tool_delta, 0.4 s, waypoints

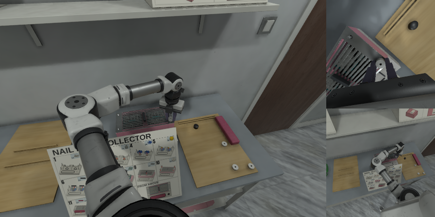R 40 565 512, -1 100 0, 93 1 -37, 25. Base. Camera 674, 0 70 72, 100 0 0

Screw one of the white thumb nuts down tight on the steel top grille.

R501501499499499505515 B500500500
